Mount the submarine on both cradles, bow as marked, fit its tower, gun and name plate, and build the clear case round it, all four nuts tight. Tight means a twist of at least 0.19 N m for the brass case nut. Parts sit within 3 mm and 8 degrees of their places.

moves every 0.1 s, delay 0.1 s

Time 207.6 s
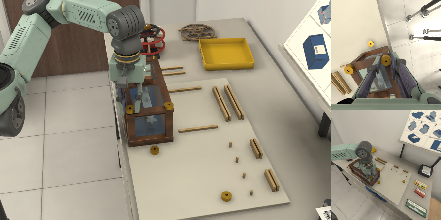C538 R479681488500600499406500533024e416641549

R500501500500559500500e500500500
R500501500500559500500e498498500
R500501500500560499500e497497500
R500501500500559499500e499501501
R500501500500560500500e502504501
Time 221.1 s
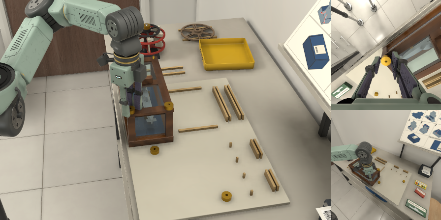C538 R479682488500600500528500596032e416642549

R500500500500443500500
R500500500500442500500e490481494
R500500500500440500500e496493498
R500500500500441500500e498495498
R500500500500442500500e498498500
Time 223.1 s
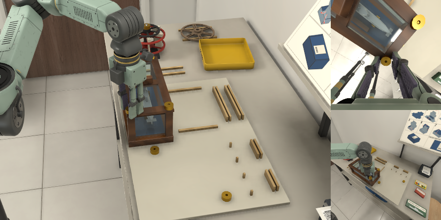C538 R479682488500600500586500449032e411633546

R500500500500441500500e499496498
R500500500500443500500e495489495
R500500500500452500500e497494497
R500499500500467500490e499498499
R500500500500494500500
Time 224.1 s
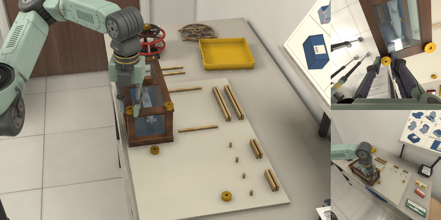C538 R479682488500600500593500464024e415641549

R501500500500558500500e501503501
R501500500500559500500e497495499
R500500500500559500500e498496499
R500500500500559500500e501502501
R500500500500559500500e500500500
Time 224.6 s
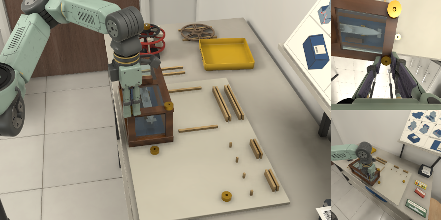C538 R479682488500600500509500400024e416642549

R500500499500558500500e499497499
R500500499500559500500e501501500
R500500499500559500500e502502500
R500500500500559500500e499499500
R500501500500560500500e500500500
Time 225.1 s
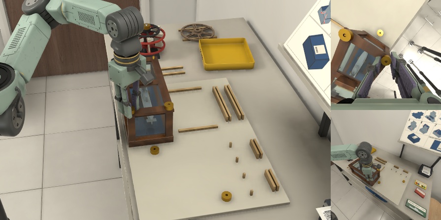C538 R479682488500600500415500448024e416641549

R500501500500560500500e501502500
R500501500500560500500e499500500
R500501500500558500500e500500500
R500501500500558500500e501503501
R500501500500560500500e501501500
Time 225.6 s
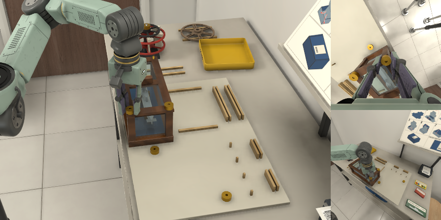C538 R479682488500600500416500554024e416642549

R500501500500560500500e499498499
R500501500500558500500e501502500
R500501500500559500500e500502501
R500501500500560500500e502503501
R500501500500557500500e504506501
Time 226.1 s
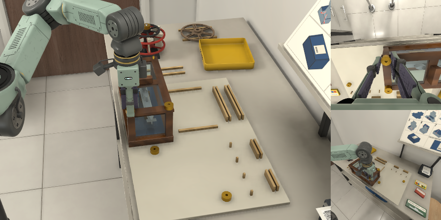C538 R479682488500600500512500599024e416642549

R500501500500548500500
R500501500500535500500e507513502
R500501500500520500500
hold
hold
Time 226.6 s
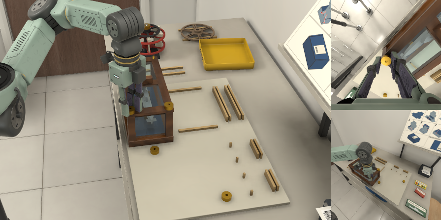C538 R479682488500600500562500578024e419647550

R500500500500488500507
R500500500500474500500
R500500500500459500500
R500500501500447500500e484472494
R500500500500442500500
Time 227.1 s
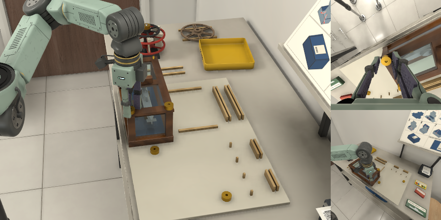C538 R479682488500600500509500600032e414638548

R500500500500442500500e488478493
R500500500500441500500e493487495
R500500500500440500500e497496499
R500500500500440500500e501503502
R500500500500441500500e501504502
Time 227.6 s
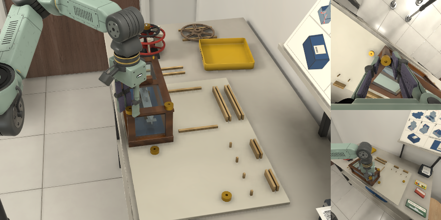C538 R479682488500600500414500552032e411632546

R500500500500441500500e498498499
R500500500500442500500e498498499
R500500500500441500500e501503501
R500500500500442500500e501502501
R500500500500440500500e501502501
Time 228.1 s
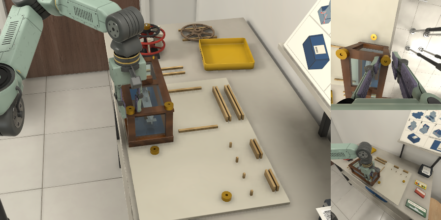C538 R479682488500600500416500446032e411632546

R500500500500441500500e500499500
R500500500500442500500e500500500
R500500500500441500500e500500500
R500500500500441500500e501502500
R500500500500443500500e500499499
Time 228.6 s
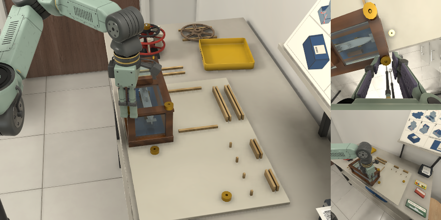C538 R479682488500600500512500401032e411633546

R500500500500454500500e499497499
R500500500500470500490e502503501
R500501500500490500500
R500501500500510500500e507513504
R500500500500532500500
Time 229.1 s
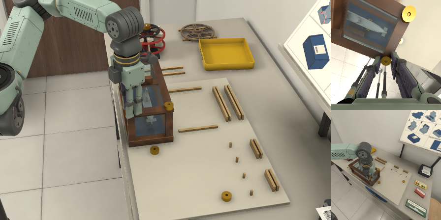C538 R479682488500600500550500413025e412635547

R500500500500548500500
R500500500500555500500e508516504
R500500499500556500500e501501500
R500500499500555500500e501501500
R500500500500555500500e500500500
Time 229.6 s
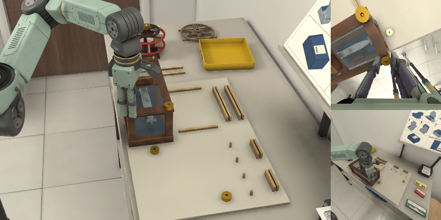C538 R479682488500600500455500411024e416642549

R500500500500555500500e498496499
R500500500500555500500e501502500
R500500499500554500500e501501500
R500500499500553500500e499498500
R500500500500538500500e497495499
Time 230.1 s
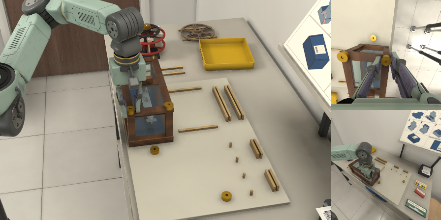C538 R479683488500600500400500492024e415641549

R500500500500523500500
R500500500500511500500
hold
hold
R500501500500501500490
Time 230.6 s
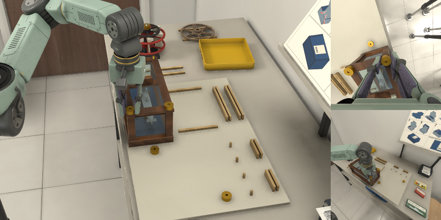C538 R479682488500600500401500514024e416641549

R500501500500503500500
R500501500500510500500e501503501
R500500500500518500500e498498500
R500500500500522500500e496494499
R500500500500522500500
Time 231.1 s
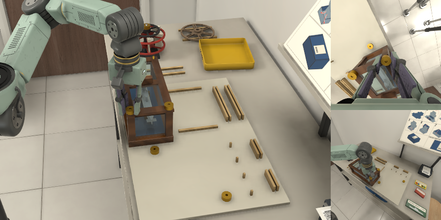C538 R479682488500600500407500536024e415641549

R500500500500514500500
hold
hold
R500500500500517500500e497495499
R500500500500535500500e499499500
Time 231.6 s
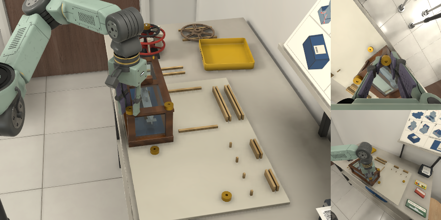C538 R479683488500600500417500556024e415641549

R500500500500541500500e501504501
R500500500500537500500e499501501
R500500500500524500500
hold
R500500500500502500500
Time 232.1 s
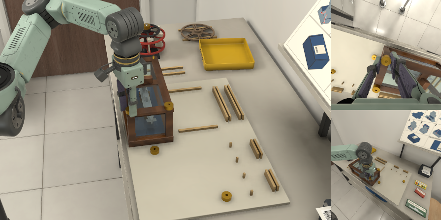C538 R479683488500600500456500590024e416642549

hold
R500500500500501500510
hold
hold
hold
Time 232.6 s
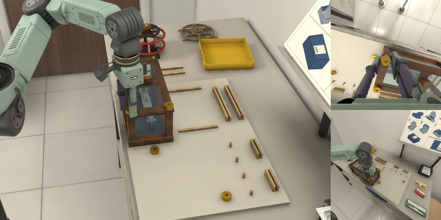C538 R479682488500600500457500590034e416642549

hold
hold
R500491500500499500500
R502482498500497500500e501486495
R512482491500488500500e509478490
R521489483500478500504e518475486
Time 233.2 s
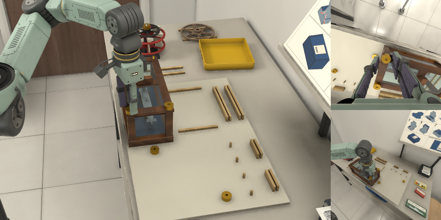C538 R480678487500600500453500588034e418637547

R528498478500470500500e526476483
R531506475499466500500e535490484
R532511474499466500500e541504486
R533513474500465500500e541506485
R533514474500465499500e539507484
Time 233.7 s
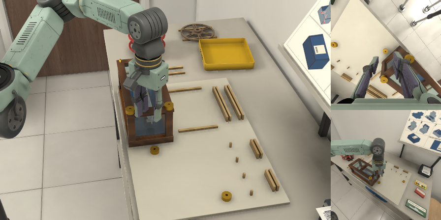C538 R496679474499600500412499547038e437632538

R532515474500466499500e537508482
R532517474500465499500e535507480
R532518475500466499500e534512480
R532518475500466499500e533510478
R532518474500465499500e529504475
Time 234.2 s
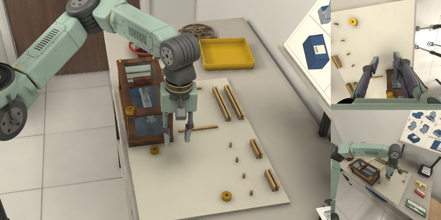C538 R514688460499600500401499483038e457636526

R532518475500466499500
R532519475500466499500
R532519475500466499500
R531520476500467499500
R528520478500470499500
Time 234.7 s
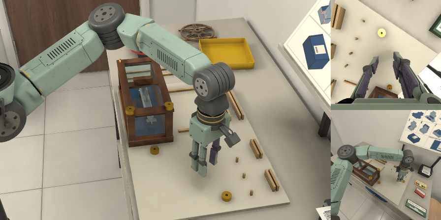C538 R531698446499600500432500426038e471638510

R525520480500473499500
R517518486500482499500
R509515493499491499500
R504509498499496499500
hold
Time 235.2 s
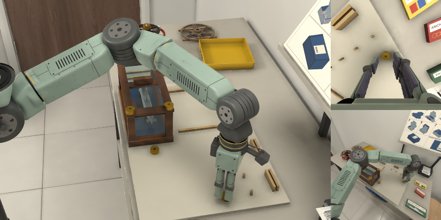C538 R541707438500600500462500407038e477642502

hold
R500500500500500500500
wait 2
R499505500
R499510500
R500511500
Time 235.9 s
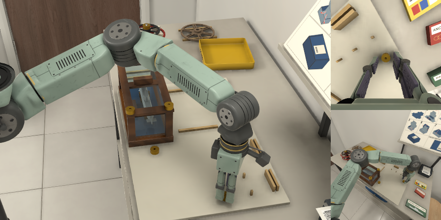C538 R541709438500600500463500407038e477643502

R500509501
R500505501
R500502500
hold
R500500500500500500462
